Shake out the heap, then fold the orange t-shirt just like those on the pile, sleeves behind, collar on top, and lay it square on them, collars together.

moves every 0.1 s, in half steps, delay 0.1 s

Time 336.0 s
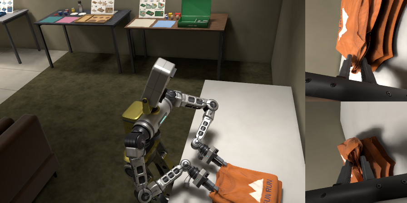C535 R560820480572535440468593517023e459812477 L582819522572535440468593516023e574774614

R491498509 L490500507
R485498511 L486498513
R484498514 L484500514
R486498513 L484500514
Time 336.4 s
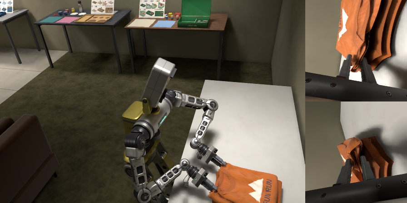C535 R558819481572535440468593517023e457813478 L580819524572535440468593517023e574774616

R486498513 L486500513
R482498513 L482496515
R479496516 L479494516
R476494520 L478494519
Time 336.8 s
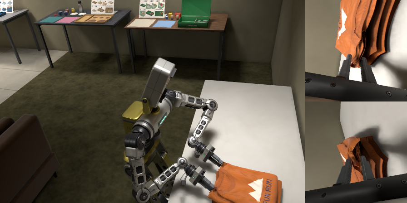C535 R554819484572535440468593517023e455814479 L576819527571535440468593517023e573775617

R476494520 L478494519e500500504
R476494520 L476494520
R478494519 L475492518
R481484515501500502500 L481484515501500502500
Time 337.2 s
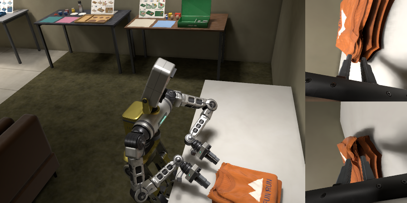C535 R549817489572535440468593517023e452815481 L571817531572535440468593517023e573776619

R488468508502500505500e511500500 L489468509502500505500
R493456503504500509500e523498498 L493456503504500509500
R496452500505500511500e530500504 L496452500505500511500
R504448494508498512500e543500503 L507448497509496511500
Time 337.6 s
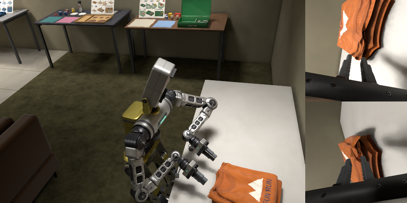C535 R546810490570540441464591519023e456815482 L568810533570540440463591519023e575771620

R519438483514494516500e564494495 L525440491516492515500
R530432473520492520500e584484491 L535432486520490520500
R531428471521490521500 L539428485521490521500
R527438477517490519500 L532438488517492519500
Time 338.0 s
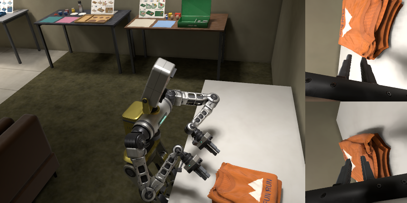C535 R551797486567555450451583527023e472812480 L574796531567555450452583526023e578759617

R519456485512492512500 L523456492513494514500
R515468489509496509500 L517470494509494511500
R513470490508496507500e542476490 L515472495509494509500
R516468493508494507500e530432421 L515470495508496507500
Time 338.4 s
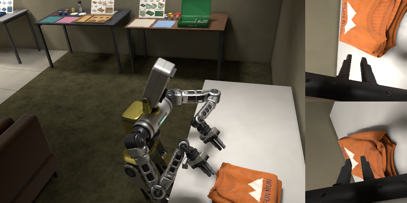C535 R555787483563565458442575531023e484807480 L578787529563566459442575531023e579752614

R518460485512494512500e525382370 L523460492511494510500
R520446471517494519500e526368387 L532444488516492517500
R518452477516494515500e520408438 L526450490514492516500
R509476491e510460478 L512474497
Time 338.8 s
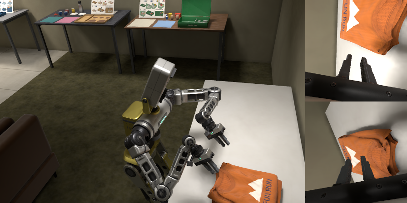C535 R559777479558575468434566535023e490783459 L584777527558575468434566535023e579744610

hold
R500500500
hold
hold
hold
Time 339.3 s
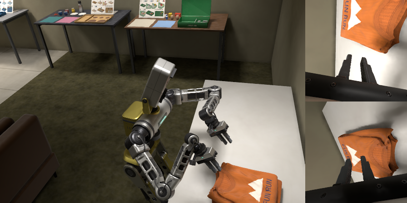C535 R559775478557576470433565535023e490783458 L585775527557576470432565535023e579744610

L498504501
hold
hold
R495496498502500499540 L499496503500500500540
R477480488504496498540e481490482 L493480519500500500540
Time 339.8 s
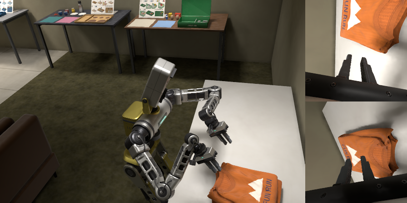C535 R559775478557576470433565535024e490783458 L584776527557576470432565535023e579744610

R456464476507492497540e459474462 L487462534500500500540
R445454470509492496540e442460449 L483454541500500500540
R445454470509492496540e432452447 L481454541502500499540
R447454471509492496511e422448450 L483454541502500499514
